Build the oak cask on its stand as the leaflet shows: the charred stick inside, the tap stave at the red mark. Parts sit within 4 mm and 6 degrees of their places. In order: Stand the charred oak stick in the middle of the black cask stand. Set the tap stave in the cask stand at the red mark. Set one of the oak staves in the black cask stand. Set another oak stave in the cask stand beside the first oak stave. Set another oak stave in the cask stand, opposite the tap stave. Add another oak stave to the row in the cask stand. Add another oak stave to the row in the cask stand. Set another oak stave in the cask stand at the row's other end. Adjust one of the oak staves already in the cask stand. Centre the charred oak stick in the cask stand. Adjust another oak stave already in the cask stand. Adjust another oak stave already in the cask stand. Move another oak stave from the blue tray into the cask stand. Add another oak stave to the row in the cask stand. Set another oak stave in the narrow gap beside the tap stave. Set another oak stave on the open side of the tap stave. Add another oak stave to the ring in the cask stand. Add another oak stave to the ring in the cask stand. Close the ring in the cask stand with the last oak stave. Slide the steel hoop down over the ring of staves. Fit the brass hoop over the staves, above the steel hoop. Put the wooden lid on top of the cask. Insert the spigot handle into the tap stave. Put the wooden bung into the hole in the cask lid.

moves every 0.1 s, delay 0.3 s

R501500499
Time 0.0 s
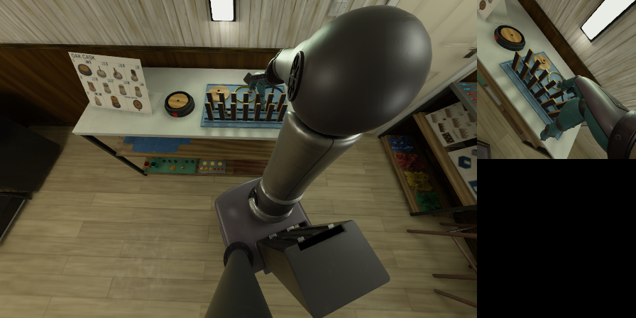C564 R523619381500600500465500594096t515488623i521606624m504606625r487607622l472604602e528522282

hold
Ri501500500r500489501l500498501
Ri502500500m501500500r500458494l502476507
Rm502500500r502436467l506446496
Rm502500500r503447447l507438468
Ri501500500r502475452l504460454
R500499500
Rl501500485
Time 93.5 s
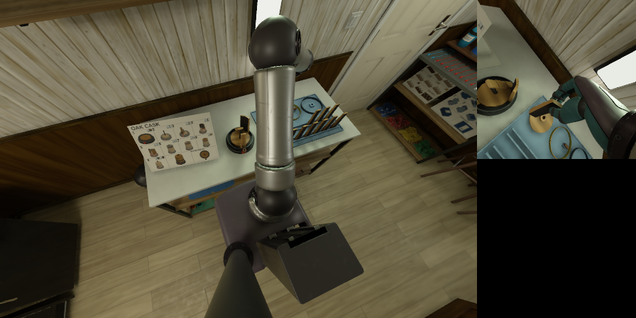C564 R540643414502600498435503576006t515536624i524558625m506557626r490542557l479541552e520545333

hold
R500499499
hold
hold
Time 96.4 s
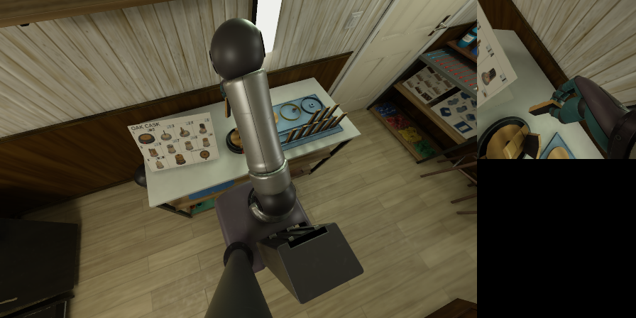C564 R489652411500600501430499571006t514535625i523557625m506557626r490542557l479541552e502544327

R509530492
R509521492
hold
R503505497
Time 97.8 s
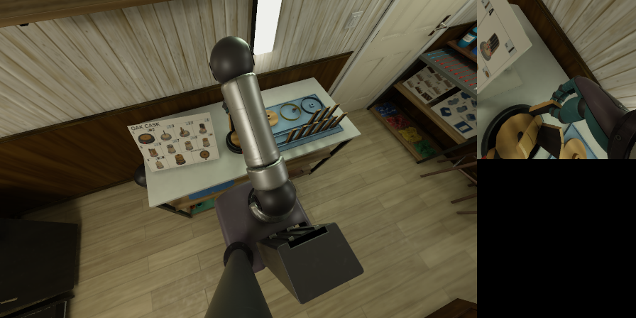C564 R492676409508599493432510573006t514535625i523557625m506557626r490542557l479541552e500555337

R501499499
R502501499500502499500
R503503498500502500500
R503505498500502500500
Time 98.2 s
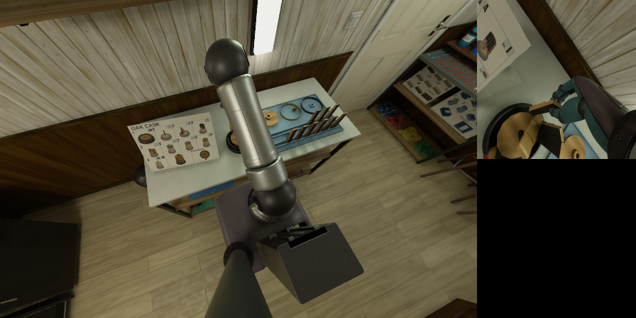C564 R492677409511599492435513575007t514535625i523557625m506557626r490542557l479541552e497556336

R503505499
R502505500t502509497i500497499
R500504501
R498502502
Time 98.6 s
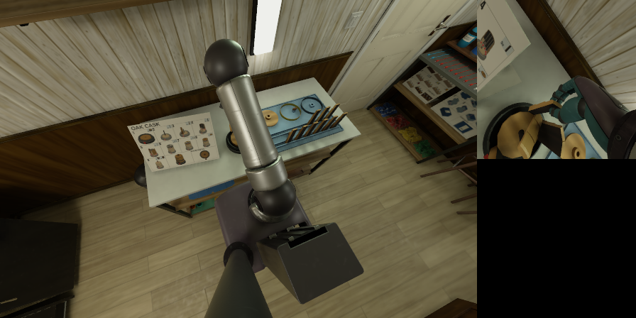C564 R493677409511599492437514576007t514535625i523557625m506557626r490542557l479541552e497556337

R497501503
R497501503
R498502502
R502504499503500502500
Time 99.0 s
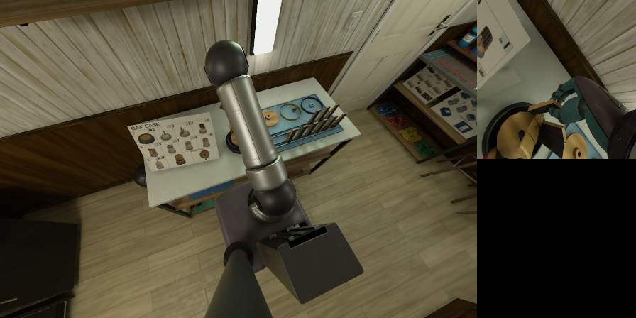C564 R493679409511599492437514577006t515536625i524557625m506557626r490542557l479541552e497557338

R506506495505501503500
R511507490508502504500
R512508488509502504500
R512509487508502503500
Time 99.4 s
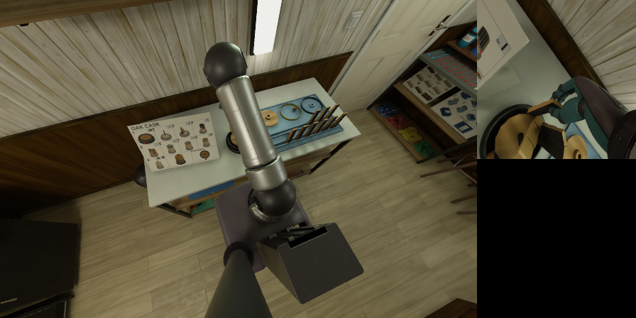C564 R492680410511599492437513576006t515536624i524558625m506557626r490542557l479541552e497558338

R509509490506502502500e509501504
R506507494504501501500
hold
R502503498
